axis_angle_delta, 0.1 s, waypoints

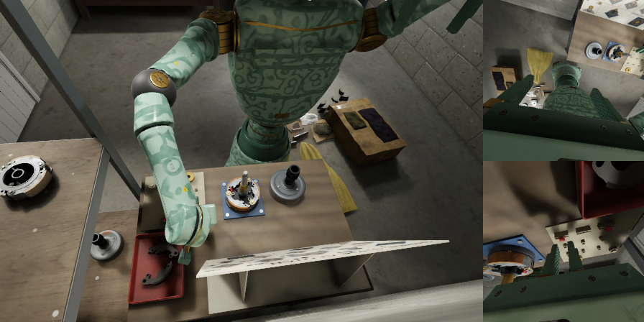R 523 -341 899, -47 0 -88, 0 -100 0, 17. L 374 139 1322, 3 -1 -100, 0 -100 1, 110. Base. Camera 781 -286 1527, -55 12 -83, 14 99 6

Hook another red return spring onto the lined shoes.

right position: 0.0 0.1 -1.1; rotation: -0.18 -0.17 -0.97 0.6
left position: 0.0 0.0 -0.1
base: 0.0 0.0 0.0
